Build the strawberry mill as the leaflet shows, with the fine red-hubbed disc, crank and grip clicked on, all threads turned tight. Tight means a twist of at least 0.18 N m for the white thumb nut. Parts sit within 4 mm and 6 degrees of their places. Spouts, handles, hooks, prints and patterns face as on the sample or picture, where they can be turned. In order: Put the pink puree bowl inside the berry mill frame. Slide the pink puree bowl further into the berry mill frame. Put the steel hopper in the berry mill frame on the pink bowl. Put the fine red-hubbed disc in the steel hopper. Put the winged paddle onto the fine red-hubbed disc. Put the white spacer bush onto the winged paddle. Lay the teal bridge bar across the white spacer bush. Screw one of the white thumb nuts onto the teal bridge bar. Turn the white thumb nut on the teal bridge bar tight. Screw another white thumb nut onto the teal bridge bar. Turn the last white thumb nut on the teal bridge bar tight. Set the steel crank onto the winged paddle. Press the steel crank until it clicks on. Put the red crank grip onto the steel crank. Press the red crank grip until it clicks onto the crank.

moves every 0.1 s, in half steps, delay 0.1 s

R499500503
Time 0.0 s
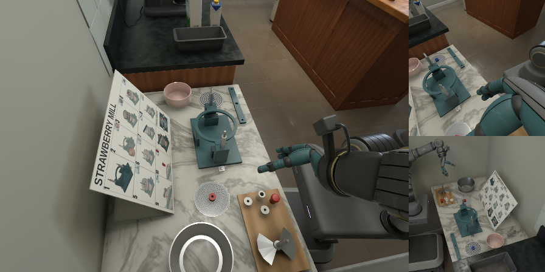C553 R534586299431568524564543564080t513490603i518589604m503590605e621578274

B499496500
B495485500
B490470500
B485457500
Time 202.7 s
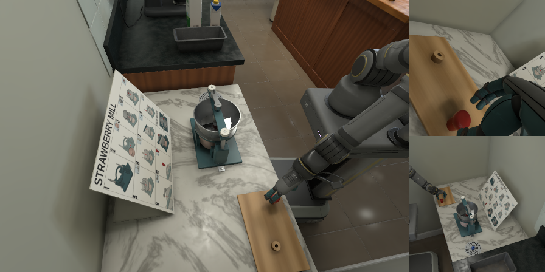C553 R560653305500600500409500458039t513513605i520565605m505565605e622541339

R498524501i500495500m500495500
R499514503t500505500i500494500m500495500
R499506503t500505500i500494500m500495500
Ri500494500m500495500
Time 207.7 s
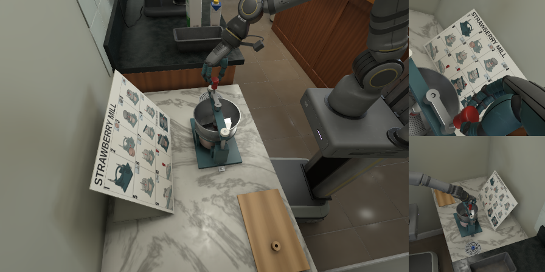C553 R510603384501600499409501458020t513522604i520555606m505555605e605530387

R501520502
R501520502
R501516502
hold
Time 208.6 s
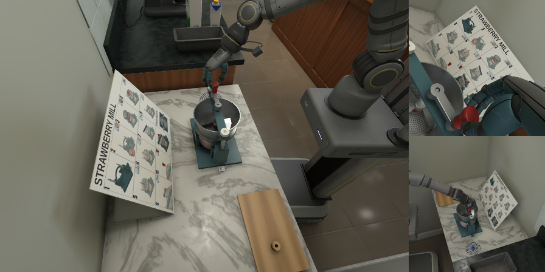C553 R510607385501600499409501458020t513522604i520555606m505555605e603531387

R497512499
R498514501t502510498i499494499m500496499
Rt501503500i500498500m500499500
R500506500500502500500t500499500i500501500m500501500
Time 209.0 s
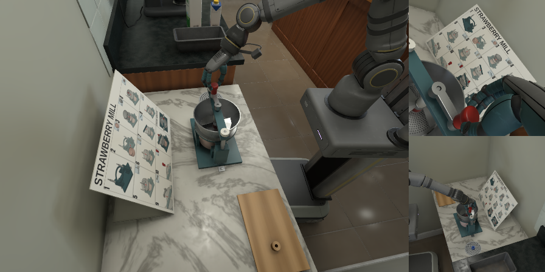C553 R510609385501600499409501458021t513522605i520555606m505555605e602531387

Rt500499500
R499504498500502500500t500499500i500502500m500502500
Rt500498500i500503500m500503500
R500498500t500495500i500507500m500506500
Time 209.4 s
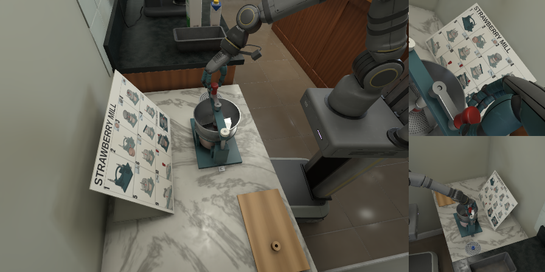C553 R510610385501600499409501459024t512519605i520557606m505557605e602531387

R501486502t501493500i500508500m500508500
R504474503t500496500m500506500
R515470508t500498500
R527472513501498502500
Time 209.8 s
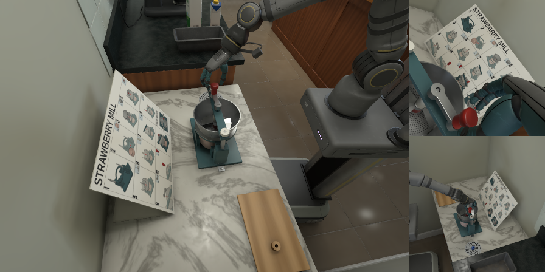C553 R510607385501600499409500459038t513514605i520565606m505565605e604530387

R532488515
R529502514501500502500
R519518511503500501500
R510524506
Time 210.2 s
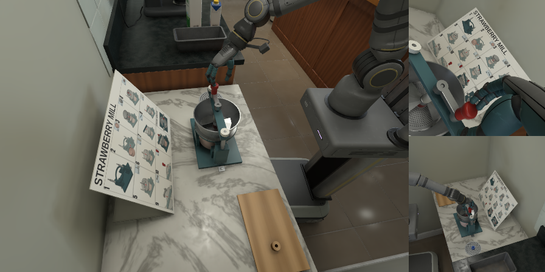C553 R515606387500600499409500459039t513514605i521565606m505565605e608529387

R504526503
R502530504i499497500
Ri499496499
R499528503
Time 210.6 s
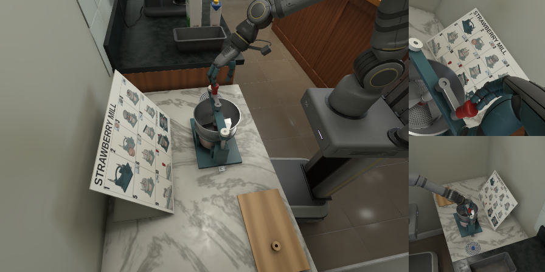C553 R515607387497600499409497459039t512514605i520567605m505565605e609528387

Ri499496500
hold
Ri499496501
hold
R502520504i499495501
R502510504
R501500502
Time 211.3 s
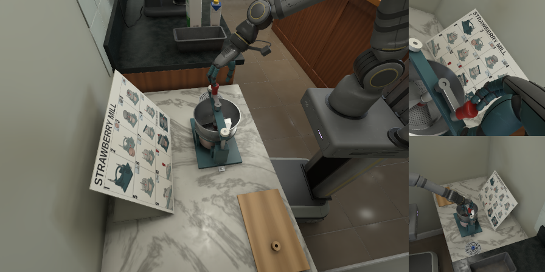C553 R515607387497600499409497459038t512514605i520566605m505564605e609528387

R501490502
R495488498
R483488493
R472500489i501502500
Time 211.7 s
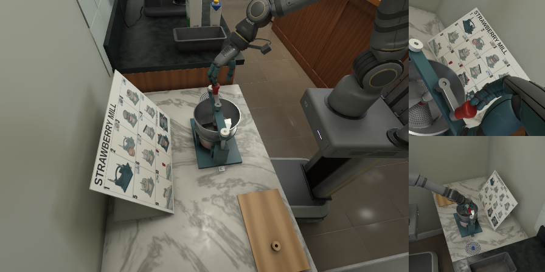C553 R515606387499600500409499459037t512514605i519562606m505565605e609528387

R470516488i501503500
R473528491t500505500i501494500m500495500
R484532495i500494500
R492528497t500506500i500494500m500495500
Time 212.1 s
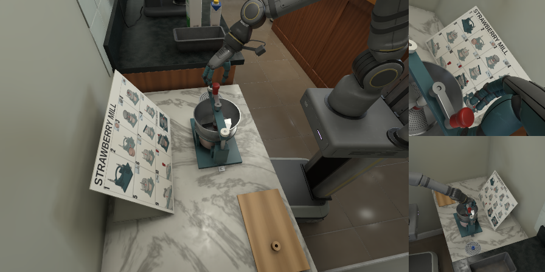C553 R511607385500600500409500459036t512514605i520562606m505564605e605530387

R497516499498502501500t500505500i500493500m500495500
R500508500t500505500i500494500m500495500
Rt500501500m500495500
R500500500500500500500i499499499m500495500
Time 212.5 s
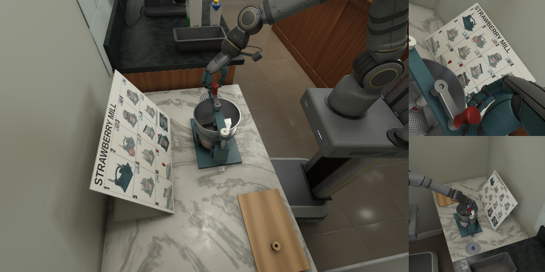C553 R510610385500600500409500459023t512520605i521554606m505556605e603531387

R499496498t500503499i499497499m500499500
R498494496t501509498i499494499m500498499
R498490496t501514497i499492498m500497498
R500488496m500496498
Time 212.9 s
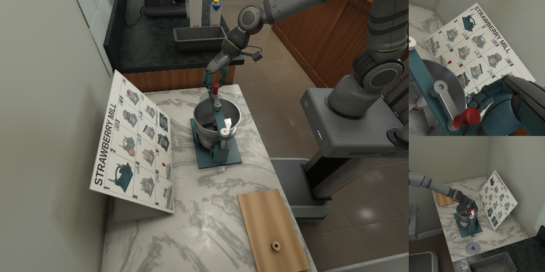C553 R510610384500600500409500459022t512519605i520554606m505555606e603531387

R500488496
R498490496t502513497i499492498m500495498
Rt502514497i499491498m500494498
Rt502516496i498490497
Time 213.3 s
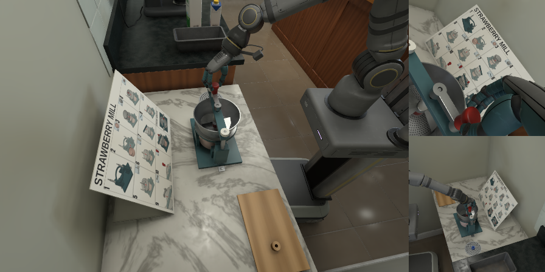C553 R510609384500600500409500459021t512521605i520553606m506555605e604531386

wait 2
R501500502
R501502502
R501506502
R501506502t502512497i499493498m499495498
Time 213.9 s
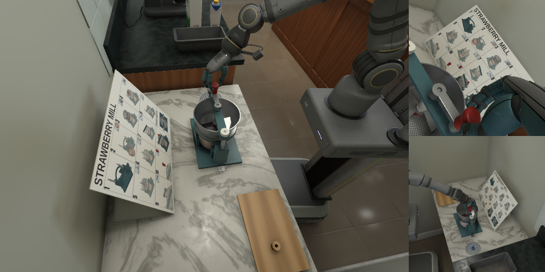C553 R510609383500600500409500459020t512521605i520553606m506555605e604531386

Rt501504499i500498499m500498499
Rt500499500i500501500m500501500
R500502500t500499500i500502500
Rt500499500i500502500m500502500
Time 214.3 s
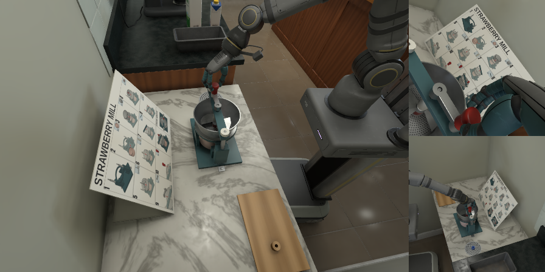C553 R510609384500600500409500459023t512519605i521554606m506556605e604531387

Rt500498500i500503500m500503500
Rt501495500i499507500m500506500
Rt501491500i499512500m500510500
Rt501494500i500509499m500507500
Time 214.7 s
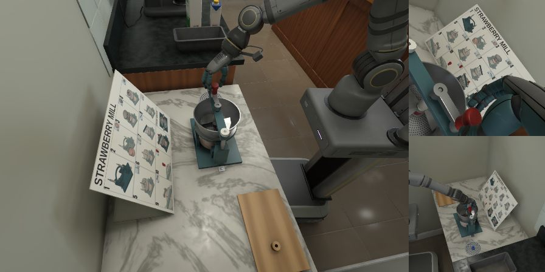C553 R510610384500600500409500459031t512516605i520559606m506560605e604531387

Rt501498500i500505499
Rm500501500
R500492500
R500480500
R504462507t500499500i500501500m500502500
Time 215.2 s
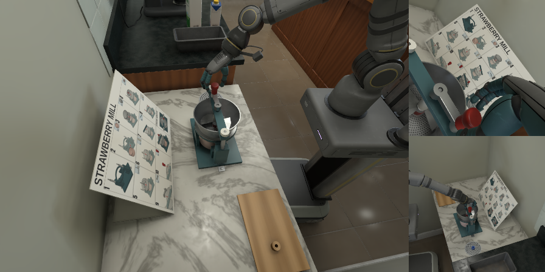C553 R510609384500600500409500459041t513512605i520566605m506566605e604531387

R514442520
R529428539t500495500i500505500m500505500
R545426563t500490500i500510500m500510500
R554430578t500487500i500513500m500513500
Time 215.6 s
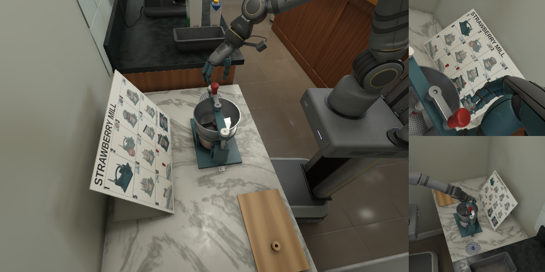C553 R512601386500600500409500459045t513511605i520568605m506568605e608529386

R560438584
R555448575
R543460559
R528474538
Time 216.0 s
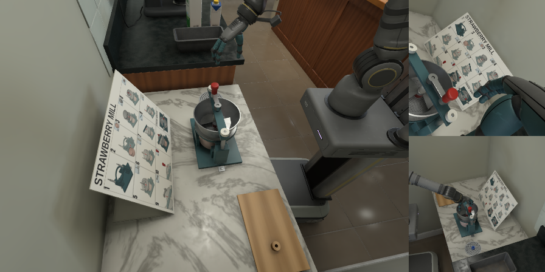C553 R522589400499600500409499459070t513498605i520581605m506581605e618525388

R512486521
hold
hold
hold
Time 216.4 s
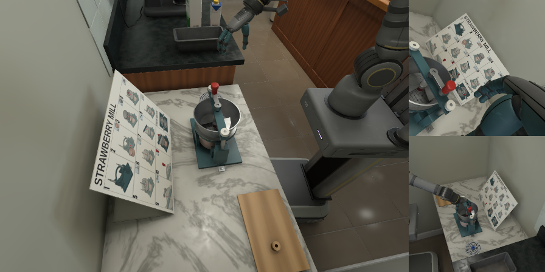C553 R525587404500600500409500459071t513498605i520581605m506581605e619525388

hold
hold
hold
hold
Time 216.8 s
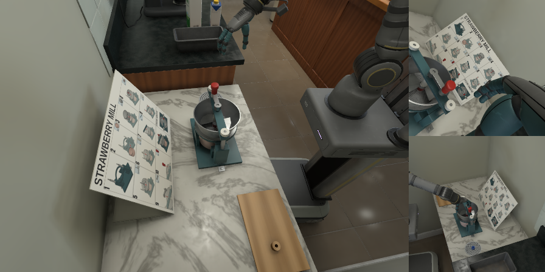C553 R525587404500600500409500459071t513498605i520581605m506581605e619525388

hold
hold
hold
hold
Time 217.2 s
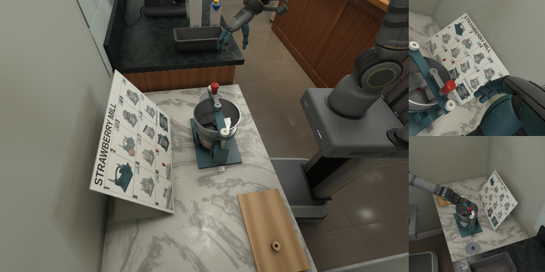C553 R525587404500600500409500459071t513498605i520581605m506581605e619525388

done
